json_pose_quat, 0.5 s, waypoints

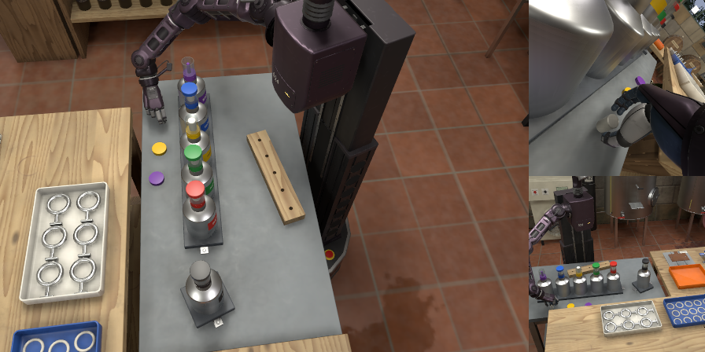R 374 -371 39, 0 0 -100, 18 98 0, 38, tips 13 12 105, 20 63 105, 5 64 105, -8 34 55, -18 33 50. Base. Camera 543 658 1250, -27 -46 -85, -89 45 4
{"arm": {"position": [0.374, -0.371, 0.039], "rotation": [0.001, 0.092, 0.996, 0.001], "gripper": 0.038, "thumb": [0.013, 0.012, 0.105], "index": [0.020, 0.063, 0.105], "middle": [0.005, 0.064, 0.105], "ring": [-0.008, 0.034, 0.055], "little": [-0.018, 0.033, 0.050]}, "base": [0.000, 0.000, 0.000]}

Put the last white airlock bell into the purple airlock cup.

{"arm": {"position": [0.374, -0.372, 0.039], "rotation": [-0.001, 0.090, 0.996, 0.001], "gripper": 0.022, "thumb": [0.013, 0.021, 0.105], "index": [0.020, 0.054, 0.105], "middle": [0.005, 0.054, 0.105], "little": [-0.017, 0.033, 0.050]}}
